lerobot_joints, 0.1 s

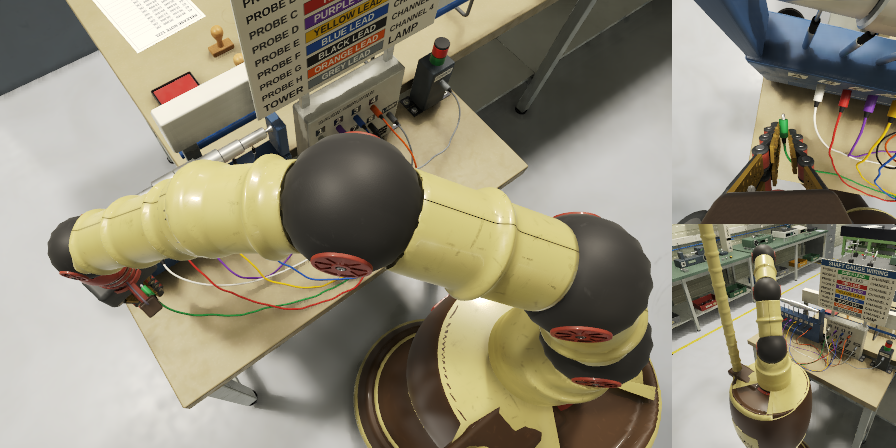R joints -45 30 29 72 -2 46 33, 518 481 142, 6 2 -100, 25 -97 0, 12. Torso joints 258. Camera 146 345 986, 32 -25 -92, -58 -81 2
{"j1.pos": -45.3, "j2.pos": 30.2, "j3.pos": 28.5, "j4.pos": 72.3, "j5.pos": -2.3, "j6.pos": 45.8, "j7.pos": 32.6, "grip.pos": 9, "t1.pos": 258.0}

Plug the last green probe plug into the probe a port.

{"j1.pos": -44.3, "j2.pos": 32.6, "j3.pos": 27.8, "j4.pos": 69.9, "j5.pos": -3.5, "j6.pos": 46.3, "j7.pos": 41.5, "grip.pos": 0, "t1.pos": 258.0}
